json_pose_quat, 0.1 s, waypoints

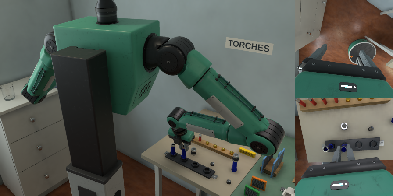R 259 -221 868, 32 -4 -95, -14 -99 0, 19. L 453 479 993, 0 0 -100, 0 -100 0, 110. Base. Camera -763 -580 1661, 79 42 -44, 45 -89 -4
{"right": {"position": [0.259, -0.221, 0.868], "rotation": [0.011, 0.984, -0.072, 0.164], "gripper": 0.019}, "left": {"position": [0.453, 0.479, 0.993], "rotation": [0.001, 1.000, 0.000, -0.001], "gripper": 0.110}, "base": [0.000, 0.000, 0.000]}

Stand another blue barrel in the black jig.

{"right": {"position": [0.259, -0.221, 0.861], "gripper": 0.013}, "left": {"rotation": [0.000, 1.000, 0.000, -0.001]}}
